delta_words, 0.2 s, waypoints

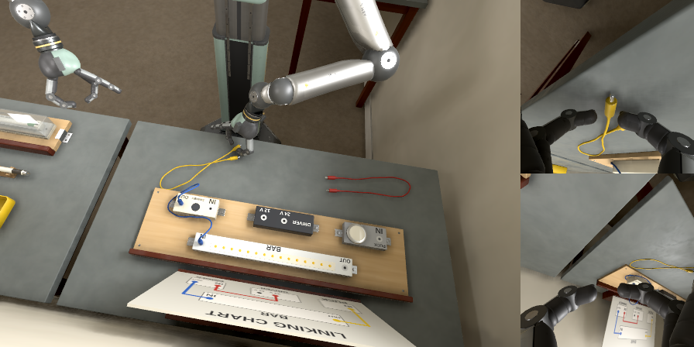R -464 660 540, 24 84 -49, 82 10 57, 22, tips 0 -21 129, 23 103 129, 0 19 131, -23 103 129. L -37 851 534, -35 91 -22, 65 7 -76, 22, tips 0 21 129, 23 -102 130, 0 -19 131, -23 -103 129. Base. Camera 1722, 6 89 46, 100 -6 0

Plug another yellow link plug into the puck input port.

R right 0 open 1t500500500i500500500m500500500r500500500 L right 1 up 16 tipaway 0 open 1t500500500i500500500m500500500r500500501 B500500500
